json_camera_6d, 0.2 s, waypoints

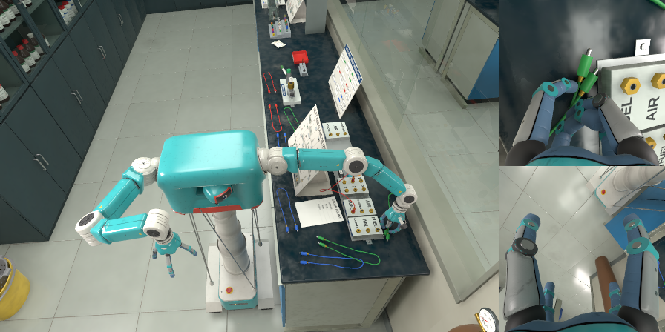R -266 318 1147, 8 66 74, 100 -8 -4, 126, tips 0 -73 123, 72 0 123, 0 72 123, -72 0 123. L 643 293 1498, -15 81 57, -71 31 -63, 0, tips 0 -16 97, 16 0 123, 0 16 72, -17 0 123. Base. Camera 2226, -8 -66 -74
{"right": {"position": [-0.266, 0.318, 1.147], "rotation": [-0.037, -0.743, 0.668, 0.996, -0.084, -0.038], "gripper": 0.126, "thumb": [0.000, -0.073, 0.123], "index": [0.072, 0.000, 0.123], "middle": [0.000, 0.072, 0.123], "ring": [-0.072, 0.000, 0.123]}, "left": {"position": [0.643, 0.293, 1.498], "rotation": [0.684, 0.501, -0.530, -0.715, 0.312, -0.626], "gripper": 0.000, "thumb": [0.000, -0.016, 0.097], "index": [0.016, 0.000, 0.123], "middle": [0.000, 0.016, 0.072], "ring": [-0.017, 0.000, 0.123]}, "base": [0.000, 0.000, 0.000]}

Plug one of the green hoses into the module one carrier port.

{"right": {"position": [-0.266, 0.318, 1.147], "rotation": [-0.037, -0.743, 0.668, 0.996, -0.084, -0.038], "gripper": 0.126, "thumb": [0.000, -0.073, 0.123], "index": [0.072, 0.000, 0.123], "middle": [0.000, 0.072, 0.123], "ring": [-0.072, 0.000, 0.123]}, "left": {"position": [0.643, 0.294, 1.499], "rotation": [0.683, 0.502, -0.530, -0.715, 0.312, -0.626], "gripper": 0.000, "thumb": [0.000, -0.023, 0.085], "index": [0.017, 0.000, 0.123], "middle": [0.000, 0.018, 0.079], "ring": [-0.017, 0.000, 0.123]}, "base": [0.001, 0.000, 0.000]}
